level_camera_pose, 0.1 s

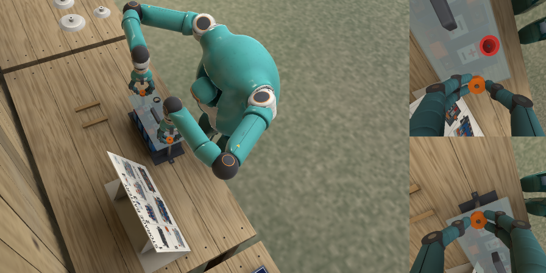R -131 1338 1054, 1 100 0, 99 -1 16, 21, tips 0 -20 145, 12 18 146, -12 18 145. L 6 1341 814, -1 100 0, 100 1 8, 21, tips 0 20 145, 12 -17 146, -12 -20 146. Base. Camera 1493, 10 84 53, 99 -11 0
R467835513501600500599499516021t500500500i500500500m500500500 L502835453499600500600501508021t500500500i500500500m500500500 B500500500

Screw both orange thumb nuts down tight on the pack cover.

R467835514501600500599499517006t500517493i500487495m500490496 L502835453499600500594501465006t500480492i500514495m500513496
